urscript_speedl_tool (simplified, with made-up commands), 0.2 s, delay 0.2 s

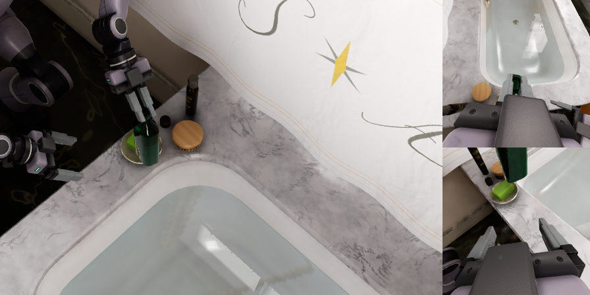R -253 1390 744, 75 63 21, 27 1 -96, 94. L -70 1217 777, 40 68 -61, -84 1 -54, 17. Camera 1475, 8 87 49, 100 -9 0

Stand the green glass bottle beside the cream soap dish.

right: speedl(in_tool([0.000, 0.000, 0.000, 0.00, 0.00, 0.00]), a=5)
right: rq_move(0)
left: speedl(in_tool([-0.047, 0.181, -0.026, -0.37, 0.00, 0.34]), a=5)
left: rq_move(255)
